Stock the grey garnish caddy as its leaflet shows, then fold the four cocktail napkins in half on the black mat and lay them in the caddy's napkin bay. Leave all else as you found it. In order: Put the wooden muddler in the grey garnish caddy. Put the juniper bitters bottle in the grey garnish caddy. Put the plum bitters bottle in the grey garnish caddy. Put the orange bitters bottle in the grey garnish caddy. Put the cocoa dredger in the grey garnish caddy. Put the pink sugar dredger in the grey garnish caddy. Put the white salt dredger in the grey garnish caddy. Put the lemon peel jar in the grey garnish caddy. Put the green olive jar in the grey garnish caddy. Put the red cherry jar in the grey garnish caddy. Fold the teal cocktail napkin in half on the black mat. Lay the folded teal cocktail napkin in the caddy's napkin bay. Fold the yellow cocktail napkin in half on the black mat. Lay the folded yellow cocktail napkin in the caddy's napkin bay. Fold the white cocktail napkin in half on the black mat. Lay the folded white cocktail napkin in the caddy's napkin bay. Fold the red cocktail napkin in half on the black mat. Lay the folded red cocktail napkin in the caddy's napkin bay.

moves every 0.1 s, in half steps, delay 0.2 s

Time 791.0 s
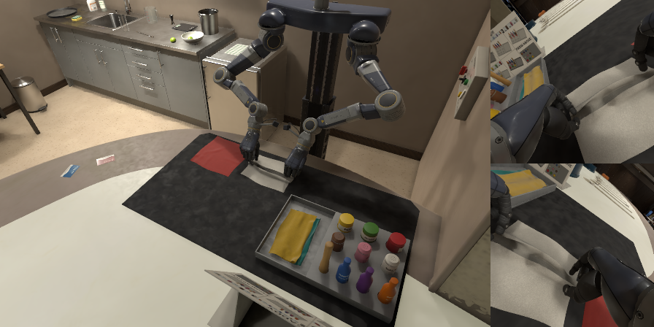C543 R503742516511599494450500413012t515528625i515565625m507543574r490540566l479539559e466683608 L541742492489599505552501585003t515467623i516442624m506456573r490459565l479461559e629657494

R502496502 L501496504
R504494503498500500500 L503494505500500502500
R505492505496500499500 L503492507
R507490505496500499500 L504492511499498504500
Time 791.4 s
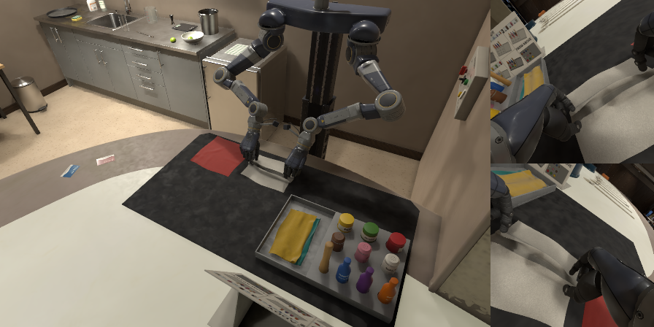C543 R503742516511599494450500413012t515528625i515565625m507543574r490540566l479539559e466683608 L541742493489599505552501585012t515472624i515434626m506457574r490459566l479461560e629657494

R507490503496498499500 L504492511
R506494503496498499500 L504494511499498504500
R507498505496498499500 L502496511
R509500506494498499500 L502500511499500504500
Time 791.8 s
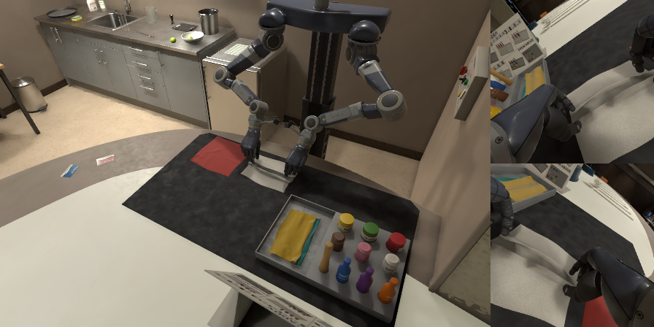C543 R504740516511599491451497413012t515528625i515565625m507543574r490540566l479539559e466683610 L541740495486599505551503586012t515472624i515434626m506457574r490459566l479461560e632658494

R509500506 L504502511499498504500
R507500505496500499500 L504502511499498504500
R507502503 L504500509
R506502503498498500500 L503500507
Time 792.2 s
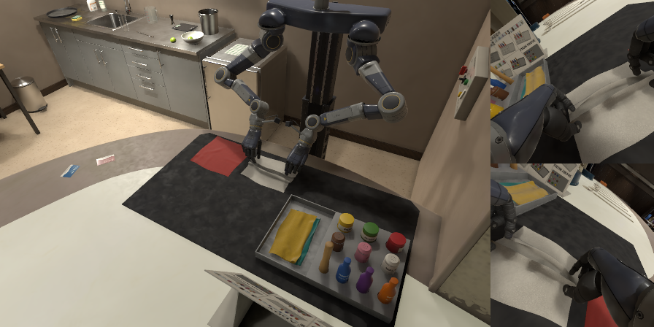C543 R506740517512598487452495413012t515528625i515565625m507543574r490540566l479539559e467684612 L542740496483598504550505586012t515472624i515434626m506457574r490459566l479461560e634661496

hold
hold
R502500502 L502502502
R504504503502500498500 L503506505
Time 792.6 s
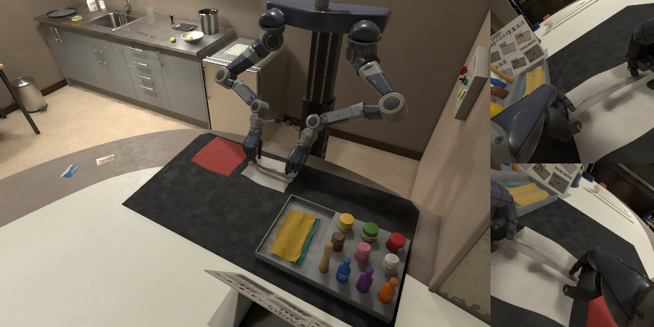C543 R506740517512598487453494412012t515528625i515565625m507543574r490540566l479539559e467685612 L542740497483598504550505586012t515472624i515434626m506457574r490459566l479461560e634661496

R505510505505500497500 L503512507502498498500
R503512505 L503514507
R502514502 L502514502e494502499
R500514502 L500514500
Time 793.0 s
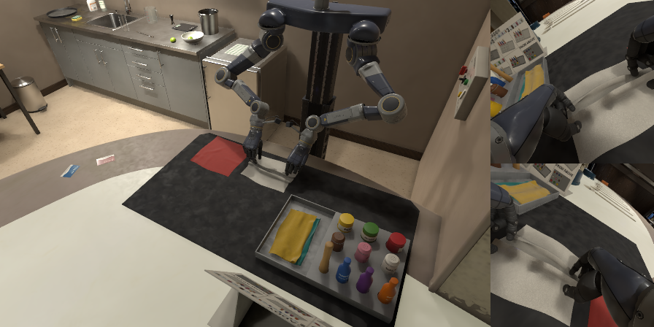C543 R507742518514598489452497412012t515528625i515565625m507543574r490540566l479539559e468685612 L542742498483598505550504587012t515472624i515434626m506457574r490459566l479461560e634662496

R500514500 L498512500
R500510500 L500510500
R500506500 L502506500
L502502500
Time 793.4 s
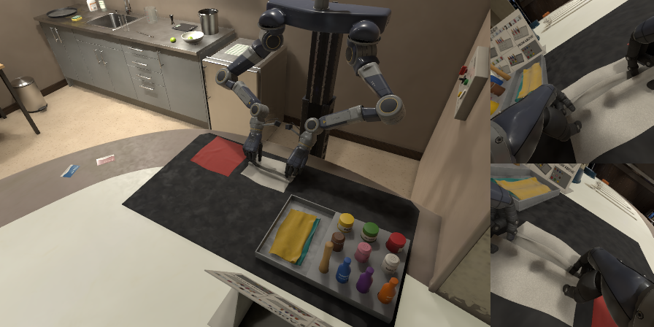C543 R507745517514598489453497412012t515528625i515565625m507543574r490540566l479539559e469686612 L542746497484599505550504587012t515472624i515434626m506457574r490459566l479461560e632664497

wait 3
R502500502 L500500502
hold
R502502502 L502500502
L502500502
hold
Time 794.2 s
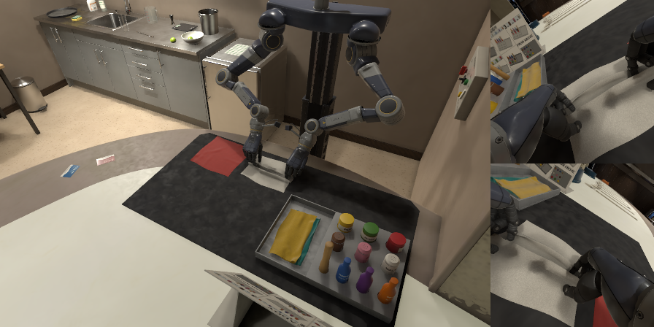C543 R506746517514598489453497412012t515528625i515565625m507543574r490540566l479539559e469686612 L542746497484598505550504587012t515472624i515434626m506457574r490459566l479461560e632664497

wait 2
R501500504t500505500i500497501 L503502505t499496501i500505500
R505500507 L505502507502500500500
R504502509502500500500t500502500i500498500 L506502509t500496500
R504502509t501513496i502489496m500500499r500500499l500501499 L505502507t501490497i502511497m500500499r500500499l500500499
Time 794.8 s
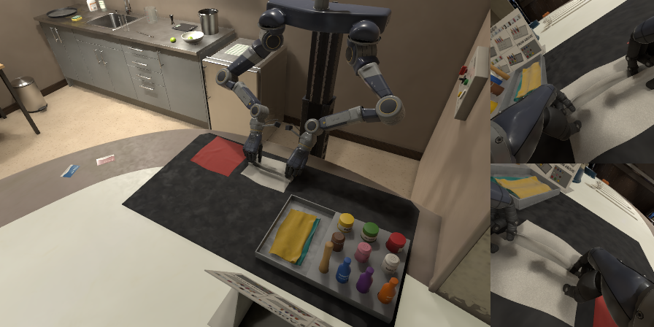C543 R507746518514598489453497412009t515530625i515564626m507543574r490540566l479539559e469686612 L542746498483598505550504587008t515470624i515436626m506457574r490459566l479461560e633664497

R505500507t500501500i500498500m499500500r500501500l500501500 L505502507t501482494i503519493m500500497r500500497l501500497
R503498505 L503500507t501485495i503516494
R501498504m500500501r500500501 Lt500493498i501507498m500500497r500500497l501499497
Lt500497499i501504499m500500497r500500497l501500497
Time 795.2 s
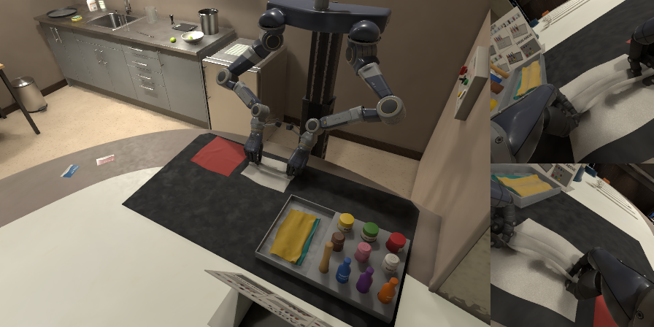C543 R508746519514599490453498412000t516537623i516558625m506543574r490540566l478539559e469686613 L543746499483598506550503587000t516461623i517446623m506457572r490459564l479461558e634665497

Rt499497500 Lt500499500i500502500m500500497l500500498
Li500501500m500500497r499500497l500500498
Lt500501500i500499500m500500497r499499498l500499499
Lm500500499l500499500
Lt500501501i500498501m500500501r500499501l500500501
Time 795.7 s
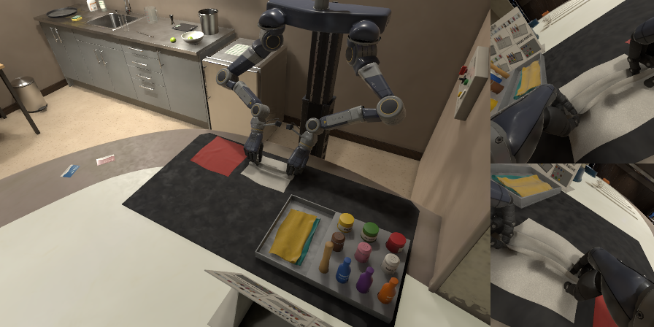C543 R508746519514599490453498412004t515533624i515560626m506543574r490540566l478540559e469686613 L543746499483598506550503587000t516462623i517447624m506456568r490460560l479461554e634665497

L502500502t499502501i499498501m500500502r500500502l500500502
Rt500498501 Lm500500503r500500503l500501502
L504502503l500500502
Lm500500502r500500502l501500502
Lm500500502
Lr500501501
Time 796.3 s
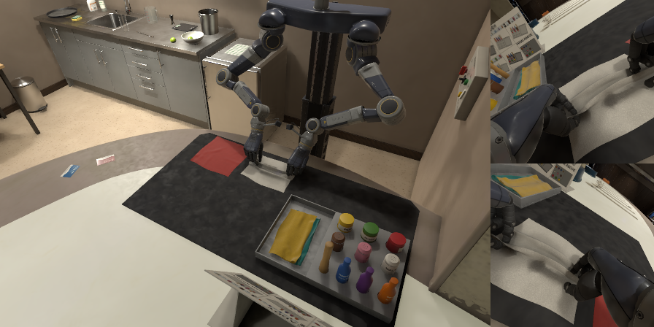C543 R507746519514599490453498412004t515533624i515560626m506543574r490540566l478540559e469686613 L543747499483598506550503587000t516462623i516444625m506456570r490459563l478460556e634665497

Lt499503501i500499500r500501501l500500501
Rt500505500i501494500 Lt500499500i501503499
R502502502 Lt500493498i502510497m500500498r500500499l500500499
Rt500506500i501493500 Lt501486495i503515494m500500497r500500497l500500498
Rt500507499i501493499 Lt501486495i503515494m500500497l501500498
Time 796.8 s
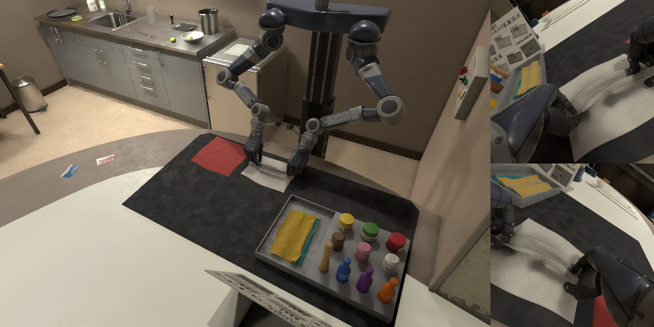C543 R508746519514599490453498412002t515534625i516558626m506543574r490540566l478540559e469686613 L543747499483598506550503587000t516461623i517446624m506456572r490460564l479460558e634665497

Rt500507499i501493498 Lm500500497r500500497l501499498
Rt500508499i501494498 Lt500486494i500515493m500500497r500500497l501499498
Rt501508498i501494498m500500499r500500499 Lt499485494m500500497l500500498
Rt502515495i502487496m500500497r500500497l501500498 Lm500500497r500499497l500500498
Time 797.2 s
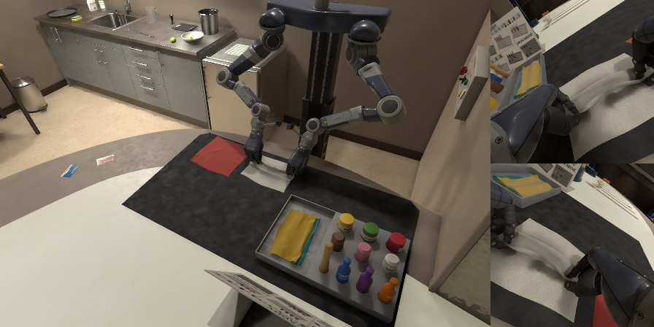C543 R508746520514599490453498412000t515536625i517552626m506543574r490540566l478540559e469686613 L544747499483598506550503587000t518460623i521447625m506456568r490460561l479460556e634665497

R498502500t502522491i503481492 L500502500m500500497l500500498
Rt502523491i503480491m500500497r500500497l501500497 Lm500499498r500499498l500499498
R500502500m500500497r500500497 Lm500499498r500499498
Rm500500497r500500497l500500498 Ll500499499
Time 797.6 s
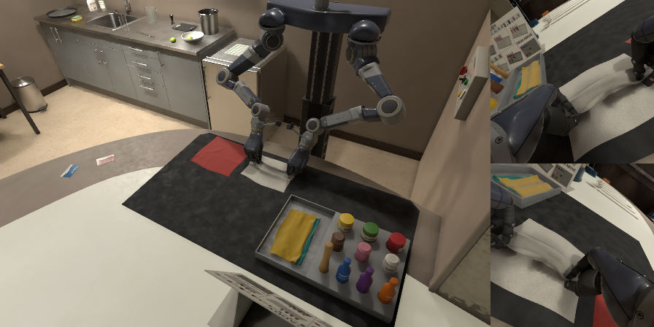C543 R508746519514599490453498412000t515536625i518550625m506543571r490540563l479540557e469686613 L543747500483598506550503587000t515460623i516446624m506456564r490459557l479459552e634665497

Rm500500497r500500497l500500498 Lr499499499
Rm500500497r500500497l500500498 Lr499498499
Rm500500497l500501498
Rm500500497r500501497l500501498
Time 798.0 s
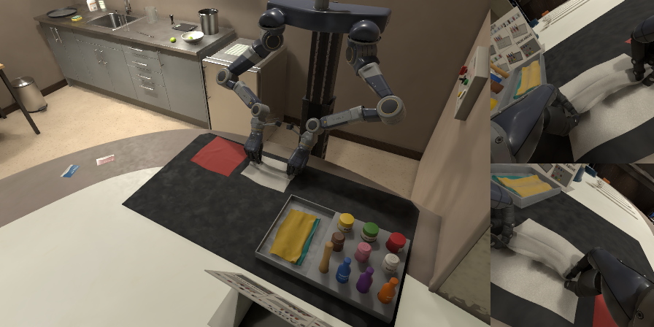C543 R508746519514599490453498412000t515536625i518550625m506543567r490540560l479540554e469686613 L543747500483598506550503587000t515460623i516446624m506455563r490458556l478458551e634665497

Rm500500497l500501498
Rm500501498l500501498 L502500500
R500500500r499501499 L500498500
R500498500m500501499 L500496500
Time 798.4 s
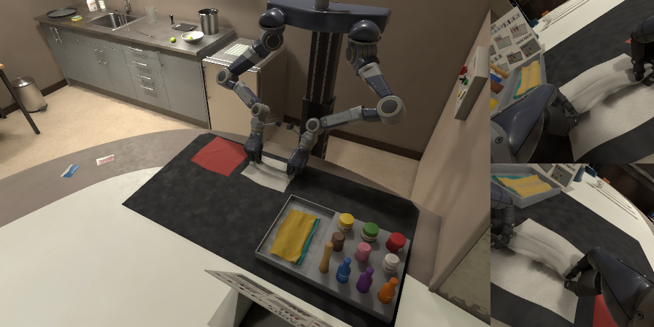C543 R508746519514599490453498412000t515536625i518550625m506544564r490541557l478541552e469686613 L543747500483598506550503587000t515460623i516446624m506455563r490457556l478458551e634665497

R500494500r500502499 L500492500
R502488502 L502488502500502500500
R502486502 L502486502
R500486502500502498500 L500484500
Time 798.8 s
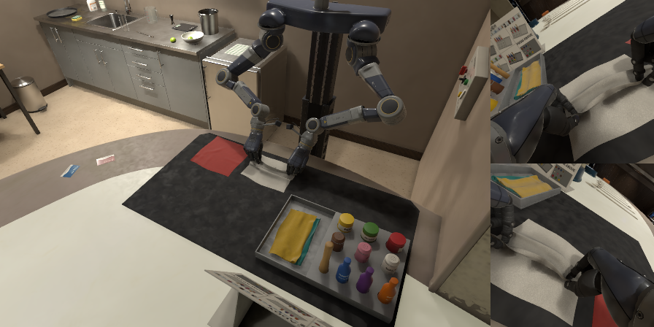C543 R507745519514599490453498412000t515536625i518550625m506545563r490542556l478542551e469686613 L543746499484598506550503587000t515460623i516446624m506455563r490457556l478458551e634665497

R500484500 L500482500
R500482500498500500500 L500480500
R500478498 L498478498500500498500
R498476498 L498474498
